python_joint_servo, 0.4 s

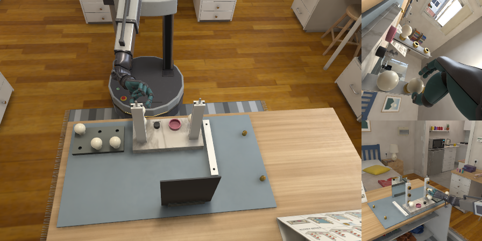R joints 5 69 125 -51 51 -24, 798 51 166, 100 -3 2, 2 93 37, 50, tips 15 15 122, 24 80 123, 6 81 123, -9 31 78, -19 33 70. Torso joints 638. Base. Camera 1414 148 973, -56 6 -83, 4 100 5
arm.servo_j([0.093, 1.200, 0.125, -0.890, 0.894, -0.425])
arm.gripper.move(0.050)
arm.move_thumb(0.015, 0.015, 0.122)
arm.move_index(0.024, 0.080, 0.123)
arm.move_middle(0.006, 0.081, 0.123)
arm.move_ring(-0.009, 0.031, 0.078)
arm.move_little(-0.019, 0.033, 0.070)
torso.move(0.638)
base.move(0.000, 0.000, 0.000)

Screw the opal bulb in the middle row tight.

arm.servo_j([0.081, 1.334, 0.112, -1.655, 0.662, -0.506])
arm.move_index(0.023, 0.080, 0.123)
arm.move_little(-0.018, 0.033, 0.070)
